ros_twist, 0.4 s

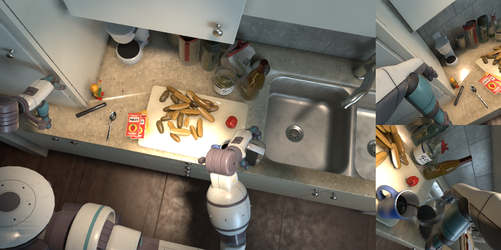R 522 -693 167, -7 -54 -84, 99 -12 0, 101, tips 22 -4 154, 30 118 155, 6 117 155. L 509 17 331, 0 0 -100, -100 0 0, 119, tips 21 14 152, 30 -130 154, 6 -130 154. Camera 218 -489 1379, 28 4 -96, 19 -98 2

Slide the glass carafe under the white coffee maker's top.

right_twist: {linear: {x: -0.002, y: -0.020, z: -0.008}, angular: {x: 0.55, y: -0.08, z: 0.00}}
right_gripper: {position: 0.085}
right_thumb: {thumb_x: 0.000, thumb_y: 0.000, thumb_z: 0.000}
right_index: {index_x: 0.000, index_y: 0.000, index_z: 0.000}
right_middle: {middle_x: 0.000, middle_y: 0.000, middle_z: 0.000}
left_twist: {linear: {x: 0.000, y: 0.000, z: 0.000}, angular: {x: 0.00, y: 0.00, z: 0.00}}
left_gripper: {position: 0.119}
left_thumb: {thumb_x: 0.000, thumb_y: 0.000, thumb_z: 0.000}
left_index: {index_x: 0.000, index_y: 0.000, index_z: 0.000}
left_middle: {middle_x: 0.000, middle_y: 0.000, middle_z: 0.000}
